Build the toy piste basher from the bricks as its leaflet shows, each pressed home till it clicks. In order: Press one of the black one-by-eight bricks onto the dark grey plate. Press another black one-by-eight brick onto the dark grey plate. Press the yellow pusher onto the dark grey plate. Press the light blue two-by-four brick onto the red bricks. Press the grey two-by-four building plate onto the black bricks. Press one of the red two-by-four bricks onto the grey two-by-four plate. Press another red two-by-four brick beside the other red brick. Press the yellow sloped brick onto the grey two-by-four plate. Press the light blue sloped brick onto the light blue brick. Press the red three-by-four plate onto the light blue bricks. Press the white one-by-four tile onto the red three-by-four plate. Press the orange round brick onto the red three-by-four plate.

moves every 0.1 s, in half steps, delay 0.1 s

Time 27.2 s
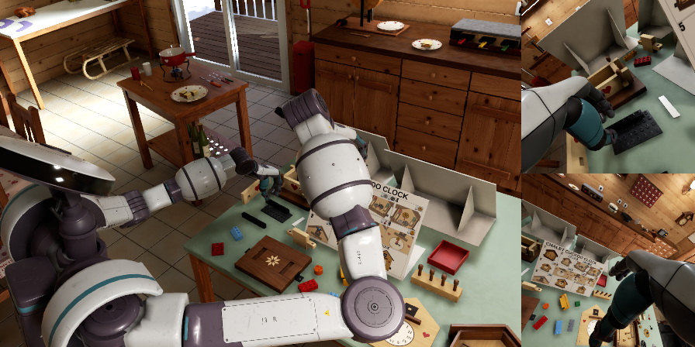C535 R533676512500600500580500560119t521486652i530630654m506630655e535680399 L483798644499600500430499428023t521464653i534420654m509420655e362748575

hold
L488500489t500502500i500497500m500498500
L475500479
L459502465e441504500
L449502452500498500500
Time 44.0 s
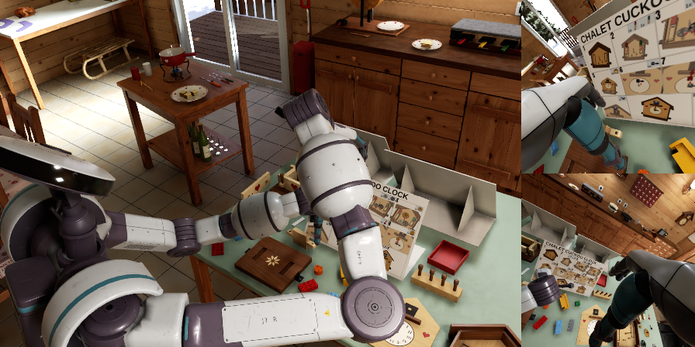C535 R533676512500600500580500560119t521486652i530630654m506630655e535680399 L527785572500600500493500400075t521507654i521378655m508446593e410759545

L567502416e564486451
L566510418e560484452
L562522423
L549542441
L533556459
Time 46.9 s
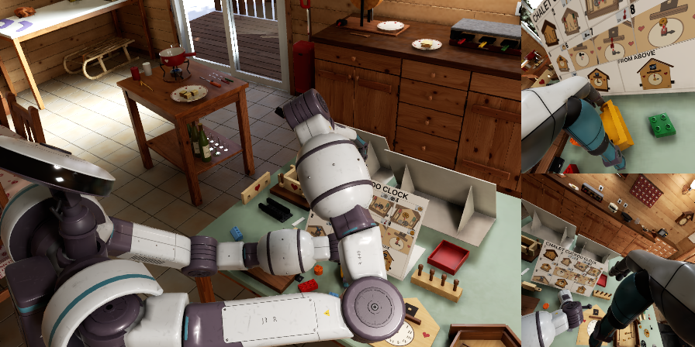C535 R534676512500600500580500560119t521486652i530630654m506630655e535680399 L546812545500600499492499400075t521507654i521378655m508446593e428760522

Li500499500
Lt500496500i500502500
hold
Li500503499
Lt500497499i500502499
Lt500497500i500503500
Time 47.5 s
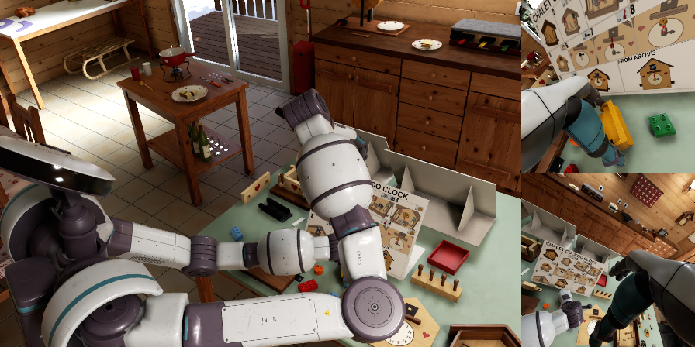C535 R534676512500600500580500560119t521486652i530630654m506630655e535680399 L546812545500600499492499400069t521503654i521381655m508446593e428760522

Lt500496500i500505500
Lt500495500i500505500
Li500504500
Lt500495501i500505501m500500499
Lt501481501i502520501m500500496
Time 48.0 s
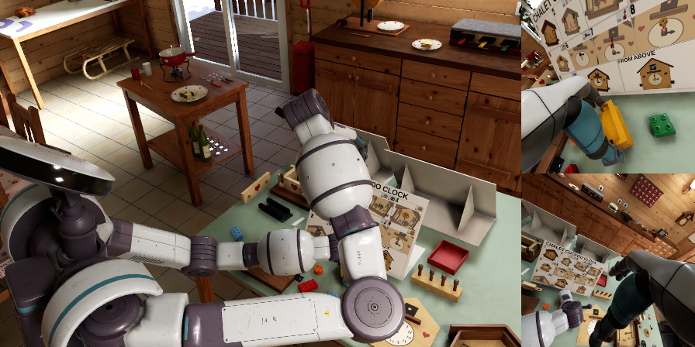C535 R533676512500600500580500560119t521486652i530630654m506630655e535680399 L546812545500600499492499400063t521499653i521386654m508446593e428760522

Lt501467499i503534499
Lt501462498i503537498m500500496
Lt501462497i503538497m500500496
Lt502462497m500500496
Lm500500496
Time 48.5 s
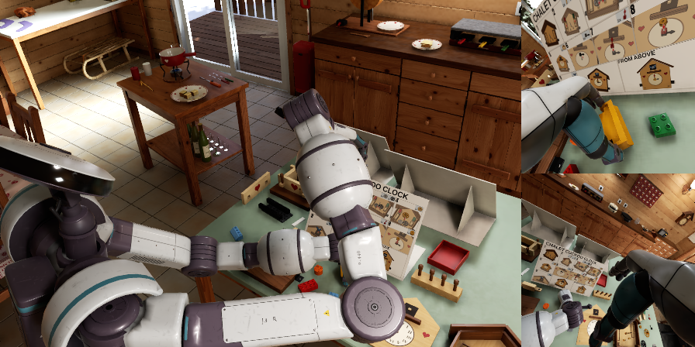C535 R533676512500600500580500560119t521486652i530630654m506630655e535680399 L546812545500600499492499400060t521497654i521388655m508445588e428760522

Lm500500496
R500502498 L500498500
R501512490e501492476 L498486500500502500500m500500496
R503524477e502488453 L494470501500504500500
R505536459500496500500e499504436 L481454507500510500500
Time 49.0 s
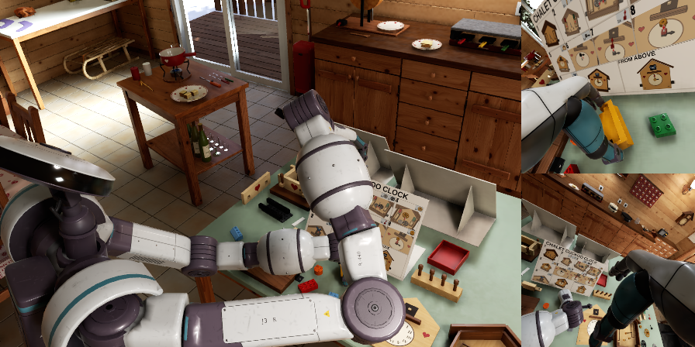C535 R534677512500600500580500560119t521486652i530630654m506630655e535680397 L546811545500600499491499400060t521497654i521388655m508445582e427760523

R507552447500492500500e496528424 L461446511500516500500m500499498
R507566434500490500500e492540410 L442438520500522500500
R507574428500490500500e486544399 L431434525500526502500
R508578424500490502500e482542394 L423436529500526502500
R510576422500488502500e473534391 L421434529500528500500
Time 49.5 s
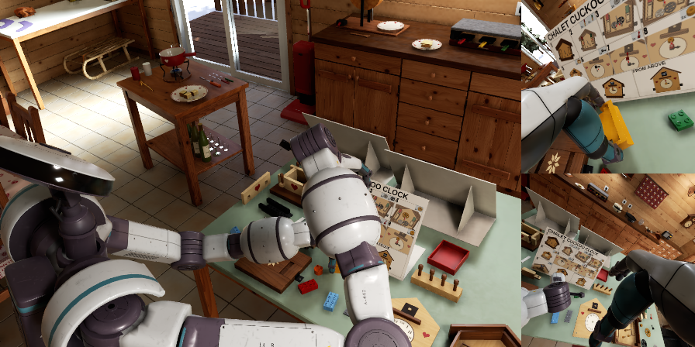C535 R536694495501600500575499566119t521486652i530630654m506630655e532688370 L533794550500600500473500404060t521497654i521388655m508444578e410764538

R510578422500488500500e467530389 L417438527498528502500
R510576422500490500500e461522392 L417436529498528502500
R508580422498490502500e458516395 L417438529498528502500
R508578426500490502500e454512399 L417440529498526502500
R509570432500490500500e453512409 L419438529498526502500
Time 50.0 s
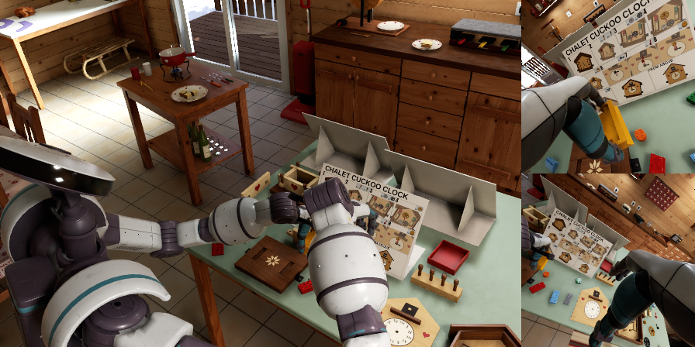C535 R538715474500600500568500574119t521486652i530630654m506630655e522694341 L511777557501600500450501414060t521497654i521388655m508444578e388764554

R508562438500492500500 L419438529500528502500
R505550449500492500500 L419436531500528502500
R504544457 L417438529498528502500
R504532469 L417438529498528502500e418464549
R503524479498500502500 L419438531498528500500e418458549
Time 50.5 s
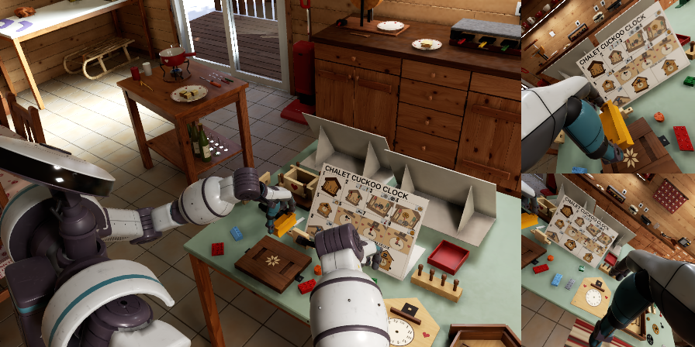C535 R540729460501600500563499578119t521486652i530630654m506630655e512693325 L489761565500600501429501429060t521497654i521388655m508444578e367757568

R503512490 L419438531498526500500
R501506496 L419440529498526502500
L419436529498528502500
L421438529498528500500
L429444526498524500500
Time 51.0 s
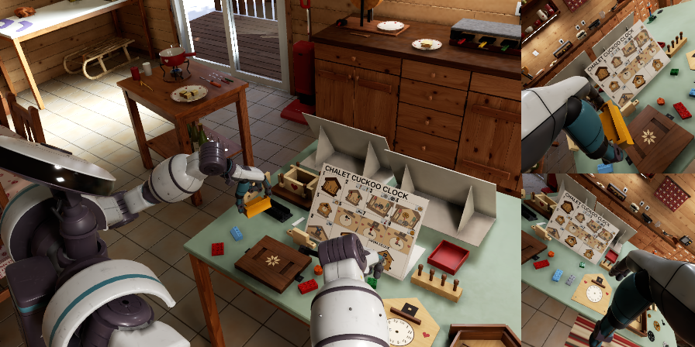C535 R540731458500600500563500578119t521486652i530630654m506630655e511693323 L470746572500600501415501447060t521497654i521388655m508444578e349747576

L436450523498520502500
L448458521498516502500
L458466518498512500500
L467476512498508500500
L477482509
